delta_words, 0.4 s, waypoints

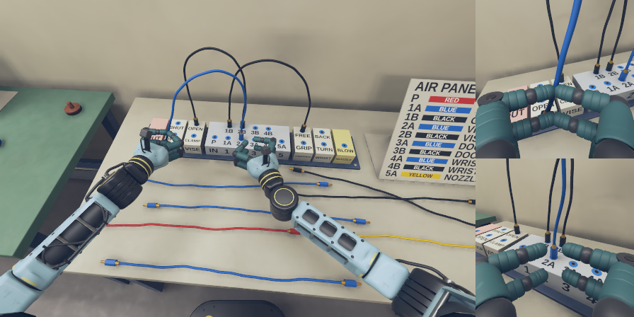R 33 534 443, -34 8 93, 94 -4 35, 15, tips 19 -16 109, 19 16 109, -19 16 109, -19 -16 109. L -193 508 445, 28 26 93, 94 11 -31, 0, tips 19 6 109, 19 -7 108, -19 -5 107, -19 4 106. Base. Head 0 54. Camera 643, 0 81 58, 100 0 0

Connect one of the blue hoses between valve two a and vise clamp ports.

R right 0 tipaway 0 open 1t500500500i500500500m500500500r500500500 L left 70 down 31 near 54 tipnear 19 ccw 1 tipleft 25t500484485i500522476m500519480r500482481 B500500500
